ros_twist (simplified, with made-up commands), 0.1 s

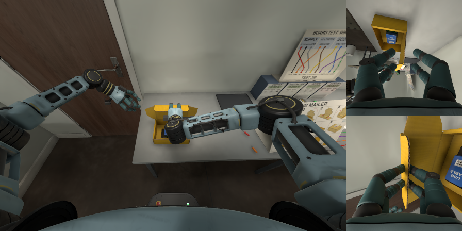R 531 -8 989, 88 0 -47, -47 -1 -88, 0, tips 19 -4 130, 19 9 130, -19 9 131, -19 -4 129. L 560 202 996, 7 -64 -77, 99 17 -4, 34, tips 19 25 131, 19 -25 131, -19 -25 131, -19 25 131. Base. Head 0 52. Camera 129 1 1452, 61 0 -79, 0 -100 0

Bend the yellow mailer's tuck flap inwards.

right_twist: {linear: {x: 0.010, y: 0.000, z: 0.023}, angular: {x: -0.01, y: 0.31, z: 0.00}}
right_gripper: {position: 0.000}
right_thumb: {thumb_x: 0.000, thumb_y: 0.000, thumb_z: 0.000}
right_index: {index_x: 0.000, index_y: 0.000, index_z: 0.000}
right_middle: {middle_x: 0.000, middle_y: 0.000, middle_z: 0.000}
right_ring: {ring_x: 0.000, ring_y: 0.000, ring_z: 0.000}
left_twist: {linear: {x: 0.000, y: 0.000, z: 0.000}, angular: {x: 0.00, y: 0.00, z: 0.00}}
left_gripper: {position: 0.034}
left_thumb: {thumb_x: 0.000, thumb_y: 0.000, thumb_z: 0.000}
left_index: {index_x: 0.000, index_y: 0.000, index_z: 0.000}
left_middle: {middle_x: 0.000, middle_y: 0.000, middle_z: 0.000}
left_ring: {ring_x: 0.000, ring_y: 0.000, ring_z: 0.000}
cmd_vel: {linear: {x: 0.000, y: 0.000}, angular: {z: 0.00}}
head: {pan: 0.00, tilt: 0.00}
